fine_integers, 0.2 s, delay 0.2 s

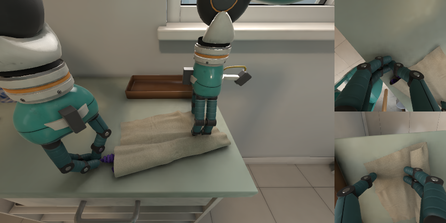R 420 -78 818, -3 0 -100, -100 2 3, 59, tips 0 -39 146, 12 38 147, -12 37 146. L 315 145 821, -4 1 -100, 82 -57 -4, 0, tips 0 4 145, 12 -5 146, -12 -5 146. Base. Head 0 42. Camera 192 0 1050, 74 0 -67, 0 -100 0
42047,-7762,81759,21870,-22241,-415,5903,0,-3885,14554,1152,3752,14650,-1151,3704,14649,31457,14456,82106,-27596,-14470,545,0,0,409,14512,1151,-483,14643,-1151,-494,14645,0,0,0,-15,7331

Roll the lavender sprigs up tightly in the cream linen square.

42077,-7775,81612,21856,-22222,-457,6082,0,-4040,14572,1151,3768,14645,-1151,3742,14653,31659,13513,82027,-27594,-14478,550,0,0,220,14419,1152,-288,14539,-1152,-295,14538,1,-15,0,-21,7330
